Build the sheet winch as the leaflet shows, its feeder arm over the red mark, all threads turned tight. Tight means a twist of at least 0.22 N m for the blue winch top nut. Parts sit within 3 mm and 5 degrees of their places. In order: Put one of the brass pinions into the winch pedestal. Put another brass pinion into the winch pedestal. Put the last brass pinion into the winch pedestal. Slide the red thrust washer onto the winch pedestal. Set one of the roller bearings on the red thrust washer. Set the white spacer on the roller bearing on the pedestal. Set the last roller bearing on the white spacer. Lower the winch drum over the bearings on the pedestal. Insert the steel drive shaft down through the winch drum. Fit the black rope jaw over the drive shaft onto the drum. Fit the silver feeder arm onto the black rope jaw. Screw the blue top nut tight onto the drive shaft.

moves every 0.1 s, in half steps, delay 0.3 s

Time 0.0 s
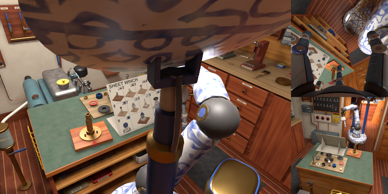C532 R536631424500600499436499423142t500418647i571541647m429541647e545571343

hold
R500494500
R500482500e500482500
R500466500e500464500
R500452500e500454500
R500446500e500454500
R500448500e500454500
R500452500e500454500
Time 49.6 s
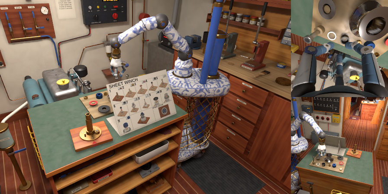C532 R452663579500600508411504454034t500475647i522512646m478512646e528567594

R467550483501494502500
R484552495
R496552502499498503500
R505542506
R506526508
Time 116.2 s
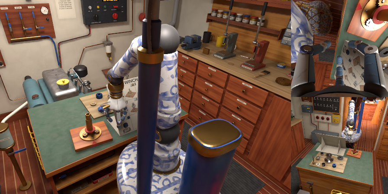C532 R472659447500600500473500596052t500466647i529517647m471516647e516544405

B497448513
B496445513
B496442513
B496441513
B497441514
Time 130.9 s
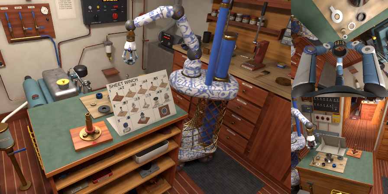C532 R476637599500600500415500553037t500475646i524514646m477514646e559554616

R480446565
R484456554
R490466543
R495478531
R499488520
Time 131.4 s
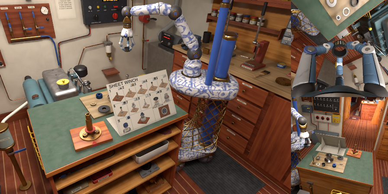C532 R469620617500600499415500553037t500475646i524514646m477513646e556556622

R502496511
hold
hold
hold
hold
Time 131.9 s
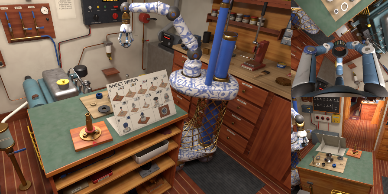C532 R467615622500600500415500553037t500475646i524514646m477513646e553558624

hold
R504502502
hold
hold
R505502503
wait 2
B498502500
B494506500
B488512500
B484516499
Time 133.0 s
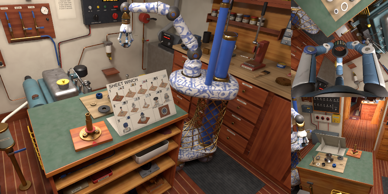C532 R467615622500600500415500553037t500475646i524514646m477513646e553558624

B480520499
B477524499
B473527500
B471529499
B469531499
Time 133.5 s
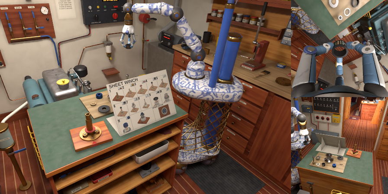C532 R473615614500600500415500553037t500475646i524514646m477513646e558558617

B468532499
B467533499
B468532499
B469531499
B471529500
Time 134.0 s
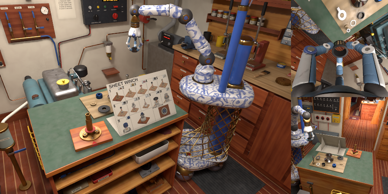C532 R486615596500600500416500554037t500475646i524514646m477513646e570558599

B473527500
B477524499
B480520499
B485515499
B489511500
